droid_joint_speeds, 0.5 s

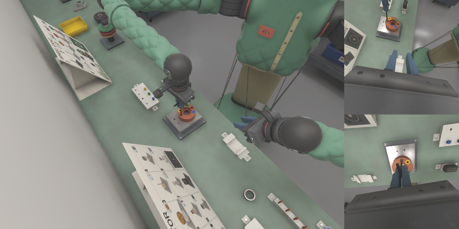R joints 105 56 -99 126 -82 87 -94, 620 -218 147, 0 0 -100, -29 -96 0, 4. L joints 70 41 -58 117 -66 79 139, 622 20 208, -28 -65 -71, -91 40 0, 25. Torso joints 607. Base. Camera 1000 23 809, -42 -32 -85, -51 86 -7

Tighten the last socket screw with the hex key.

[-0.07, 0.01, 0.07, -0.01, 0.00, 0.04, -2.07, 1.00, 0.00, 0.00, 0.00, 0.00, 0.00, 0.00, 0.00, 0.78, 0.000, 0.000, 0.000, 0.000]
